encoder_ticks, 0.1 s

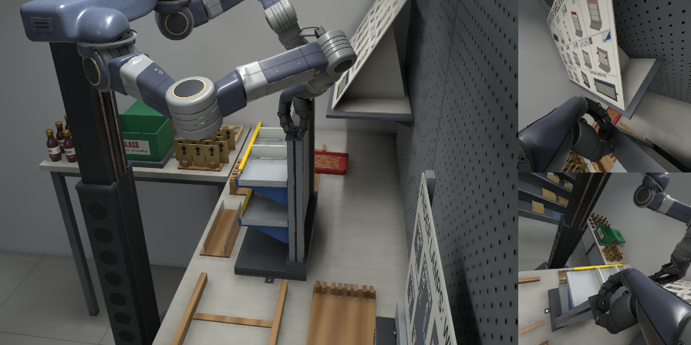R joints 33 87 -76 63 119 -107 -94, 483 -155 408, -1 0 -100, -69 73 1, 27, tips 15 26 124, 24 67 125, 6 68 125, -10 41 66, -22 39 59. L joints 27 108 -96 98 79 -106 130, 485 165 408, 0 -1 -100, -45 -89 1, 28, tips 15 -25 124, 25 -68 126, 7 -68 125, -10 -41 65, -21 -39 60. Torso joints 832. Base. Camera 617 -1228 912, -18 85 -50, 98 18 -4
2420,3041,1184,2769,3402,826,974,27,15,26,124,24,67,125,6,68,125,-10,41,66,-22,39,59,2354,3271,952,3163,2945,844,3532,28,15,-25,124,25,-68,126,7,-68,125,-10,-41,65,-21,-39,60,832,0,0,2048

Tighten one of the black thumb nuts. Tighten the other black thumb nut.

2364,3097,1100,2712,3447,769,805,0,17,49,117,23,56,122,5,56,121,-10,41,63,-21,39,56,2296,3283,914,3077,3034,788,3670,26,15,-24,124,24,-65,125,7,-66,125,-10,-41,66,-21,-39,60,832,0,0,2048
